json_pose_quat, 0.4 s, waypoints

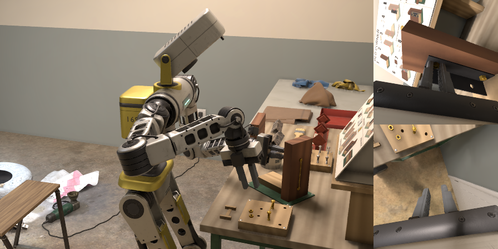R 385 -360 1053, 30 -1 -95, 93 -23 30, 24. L 487 43 985, 96 -28 -4, -7 -9 -99, 12. Base. Camera 477 -1584 1667, -21 92 -33, 97 22 0
{"right": {"position": [0.385, -0.360, 1.053], "rotation": [0.098, 0.776, 0.611, 0.119], "gripper": 0.024}, "left": {"position": [0.487, 0.043, 0.985], "rotation": [0.387, -0.462, 0.555, -0.573], "gripper": 0.012}, "base": [0.000, 0.000, 0.000]}

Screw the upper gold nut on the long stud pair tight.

{"right": {"position": [0.385, -0.361, 1.053], "rotation": [0.094, 0.777, 0.611, 0.121]}, "left": {"position": [0.486, 0.045, 0.983], "rotation": [0.585, -0.235, 0.586, -0.509], "gripper": 0.008}}
